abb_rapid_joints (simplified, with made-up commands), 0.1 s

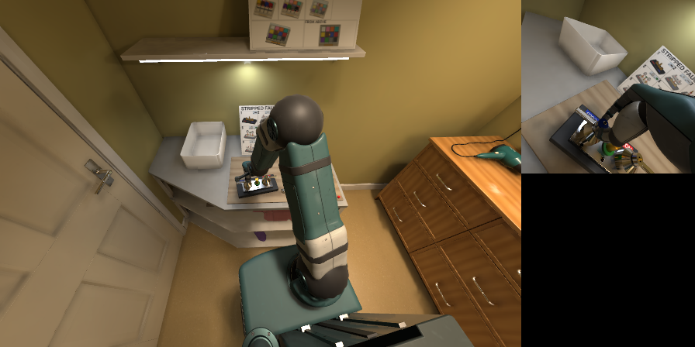R joints -11 31 125 -14 8, 549 114 113, 0 9 -100, 100 7 0, 9, tips 14 28 124, 16 58 126, 7 45 62. Torso joints 655. Base. Head -12 52. Camera 14 157 821, 61 -13 -78, -21 -98 0
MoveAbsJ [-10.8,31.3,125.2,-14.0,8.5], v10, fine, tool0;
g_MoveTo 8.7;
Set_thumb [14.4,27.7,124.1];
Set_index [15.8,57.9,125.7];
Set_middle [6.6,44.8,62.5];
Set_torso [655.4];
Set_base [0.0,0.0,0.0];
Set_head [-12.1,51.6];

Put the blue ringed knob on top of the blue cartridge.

MoveAbsJ [-9.3,32.7,131.2,-27.6,35.0], v600, fine, tool0;
g_MoveTo 0.0;
Set_thumb [17.0,41.2,120.2];
Set_index [17.8,44.8,120.8];
